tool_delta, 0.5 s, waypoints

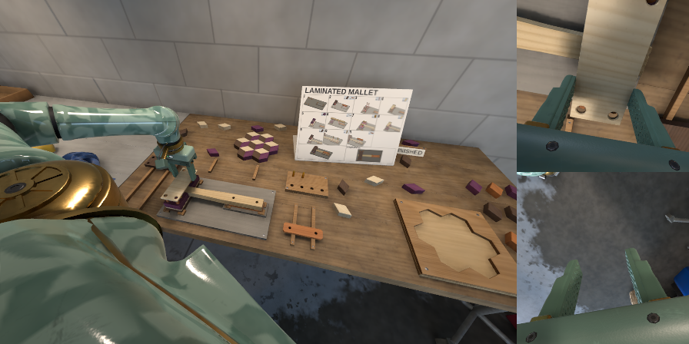R 518 407 -125, 0 100 0, 67 0 74, 48. L -257 467 436, -1 100 0, -97 -1 23, 57. Base. Camera 554, 0 72 69, 100 0 0

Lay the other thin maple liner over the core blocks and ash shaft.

R500500500 L501500522500500500490 B500500500
